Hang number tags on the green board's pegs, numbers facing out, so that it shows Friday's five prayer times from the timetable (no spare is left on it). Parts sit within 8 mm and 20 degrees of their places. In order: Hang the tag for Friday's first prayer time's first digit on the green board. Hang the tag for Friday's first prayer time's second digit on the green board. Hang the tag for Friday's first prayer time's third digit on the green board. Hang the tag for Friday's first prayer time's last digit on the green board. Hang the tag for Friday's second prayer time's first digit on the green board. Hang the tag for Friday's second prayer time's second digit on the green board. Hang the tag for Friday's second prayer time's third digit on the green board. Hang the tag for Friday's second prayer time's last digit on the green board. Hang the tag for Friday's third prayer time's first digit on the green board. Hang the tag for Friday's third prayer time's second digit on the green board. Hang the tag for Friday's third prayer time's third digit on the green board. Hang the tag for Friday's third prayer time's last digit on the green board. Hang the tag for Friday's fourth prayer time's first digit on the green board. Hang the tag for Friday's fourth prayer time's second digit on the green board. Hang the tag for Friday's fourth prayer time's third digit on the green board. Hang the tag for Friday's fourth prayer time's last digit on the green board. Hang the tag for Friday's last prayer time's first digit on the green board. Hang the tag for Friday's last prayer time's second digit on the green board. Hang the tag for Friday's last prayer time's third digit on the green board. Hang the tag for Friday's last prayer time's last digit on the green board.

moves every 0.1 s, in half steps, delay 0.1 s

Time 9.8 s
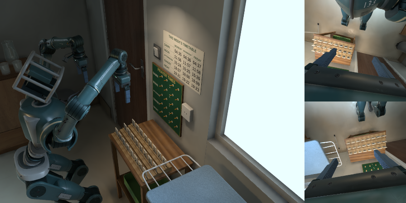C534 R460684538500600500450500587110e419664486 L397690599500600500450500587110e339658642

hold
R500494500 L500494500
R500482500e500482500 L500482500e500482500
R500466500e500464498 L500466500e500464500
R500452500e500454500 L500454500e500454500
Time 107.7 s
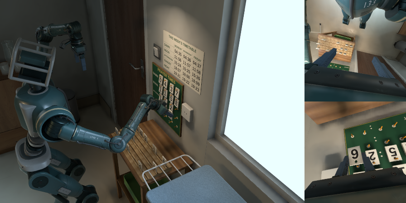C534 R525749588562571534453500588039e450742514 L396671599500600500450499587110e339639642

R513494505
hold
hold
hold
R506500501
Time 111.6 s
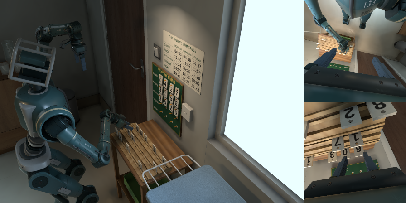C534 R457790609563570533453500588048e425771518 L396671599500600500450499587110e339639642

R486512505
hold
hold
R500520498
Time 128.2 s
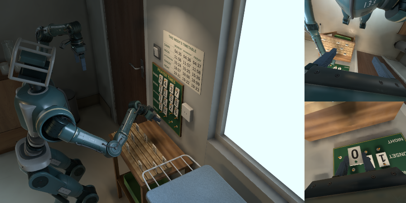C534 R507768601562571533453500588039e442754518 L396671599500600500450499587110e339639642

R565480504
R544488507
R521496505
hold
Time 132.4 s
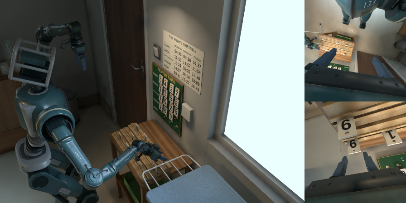C534 R512790538563571533453500588048e426750465 L396671599500600500450500587110e339639642

R500544500e496510507
R500534502
R500518500
R498508500
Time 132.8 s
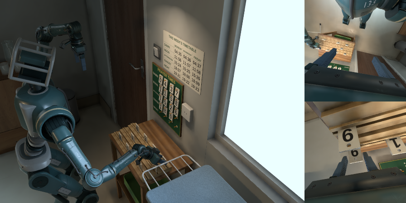C534 R512798538563570533453500588048e425753466 L396671599500600500450499587110e339639642

hold
hold
R500500500500500500482
hold
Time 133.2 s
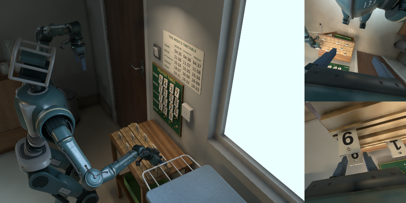C534 R512799538563571533453500588048e425753466 L396671599500600500450500587110e339639642

hold
hold
R500496500
R500480500
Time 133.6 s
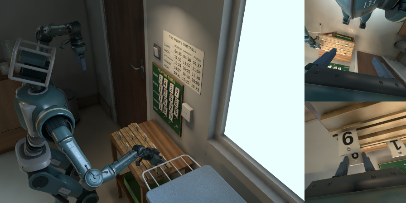C534 R512799538563571533453500588039e425753466 L396671599500600500450500587110e339639642

R503462505
R508446533
R513440565
R516442584
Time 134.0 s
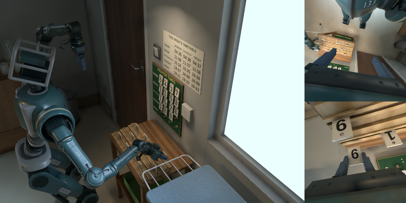C534 R513790543563571533453500588039e427752467 L396671599500600500450499587110e339639642

R519444589
R521446590
R523448590
R523450590
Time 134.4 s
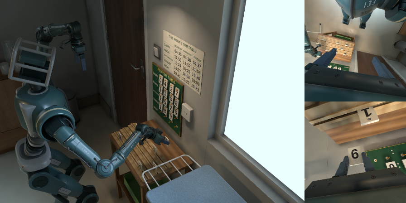C534 R517778562562571533453500588039e436754484 L396671599500600500450499587110e339639642

R525450591
R527452589
R528456585
R527468564
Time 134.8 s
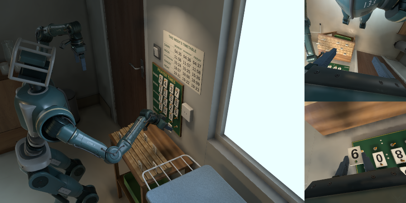C534 R523768582562571533453500588039e444751504 L396671599500600500450499587110e339639642

R522482543
R514492520
hold
hold
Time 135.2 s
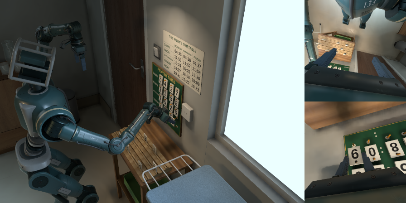C534 R527764590562571533453500588039e448746515 L396671599500600500450499587110e339639642

hold
hold
R506500501
R514500503
R517500508
